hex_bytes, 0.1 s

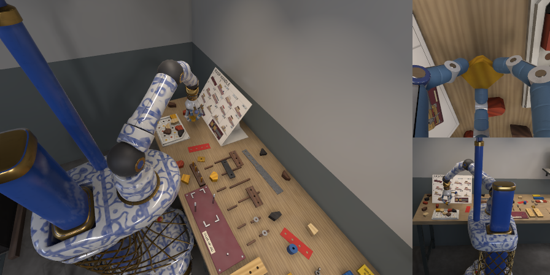R -54 790 896, 1 100 0, -97 1 22, 35, tips 0 -26 145, 22 12 146, -22 13 146. Base. Camera 842, 3 74 68, 100 -4 0

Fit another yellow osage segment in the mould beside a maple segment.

84285E7F37EB804A02DB68008008007FF80980E800800800800800800
